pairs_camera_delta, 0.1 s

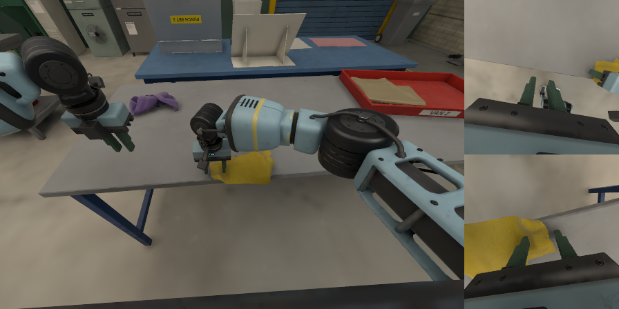R -60 53 580, 1 66 75, -100 6 -4, 51. L -287 -22 439, 0 58 81, 100 -3 3, 24. Base. Head -3 48. Camera 483, 0 -67 -74

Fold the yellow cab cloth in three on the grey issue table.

R: position x=-3 y=+1 z=+2 rotation rx=-0.1 ry=-0.1 rz=+0.2 grip=-1 | L: position x=+0 y=+0 z=+0 | base forward=+0 left=+0 turn_left=+0.0
